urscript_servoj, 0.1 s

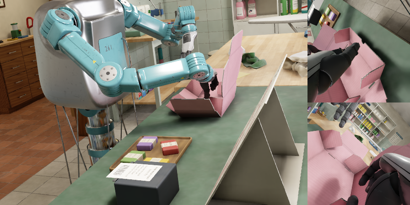R joints 53 19 -42 66 93 -69 -67, 538 -51 74, 2 34 -94, 6 94 34, 16, tips 21 25 105, 17 68 108, 6 43 74. L joints 46 44 -38 124 67 -91 -34, 409 182 134, 23 25 -94, -6 97 24, 29, tips 60 -101 76, 27 -143 98, 4 -147 108. Torso joints 350. Base. Camera 933 -1423 501, -40 87 -29, 92 38 -13
servoj([0.9331, 0.3344, -0.7272, 1.1442, 1.6155, -1.2105, -1.1695]) # right
rq_move(214) # right
set_thumb([0.021, 0.025, 0.105]) # right
set_index([0.017, 0.068, 0.108]) # right
set_middle([0.006, 0.043, 0.074]) # right
servoj([0.7975, 0.7642, -0.6692, 2.1631, 1.1759, -1.5874, -0.5983]) # left
rq_move(178) # left
set_thumb([0.060, -0.101, 0.076]) # left
set_index([0.027, -0.143, 0.098]) # left
set_middle([0.004, -0.147, 0.108]) # left
set_torso([0.350])
set_base([0.000, 0.000, 0.0000])

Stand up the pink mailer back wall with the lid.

servoj([0.9249, 0.3288, -0.7239, 1.1177, 1.6183, -1.2065, -1.2006]) # right
rq_move(190) # right
set_thumb([0.018, 0.015, 0.106]) # right
set_middle([0.006, 0.044, 0.073]) # right
rq_move(242) # left
set_thumb([0.061, -0.100, 0.077]) # left
set_index([0.024, -0.104, 0.112]) # left
set_middle([0.004, -0.118, 0.119]) # left
set_base([0.000, 0.000, -0.0002])
